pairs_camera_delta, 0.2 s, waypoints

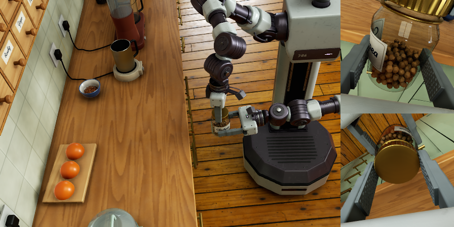R 183 0 1301, 13 66 74, -24 74 -62, 59. L 184 47 1353, -97 19 13, -5 -75 66, 70. Camera 1118, -13 -66 -74

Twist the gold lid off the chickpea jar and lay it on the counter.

R: position x=+0 y=-1 z=+0 rotation rx=-3.8 ry=-19.6 rz=-22.3 grip=-9 | L: position x=+0 y=+0 z=+0 rotation rx=-0.2 ry=+0.2 rz=-0.1 grip=-9
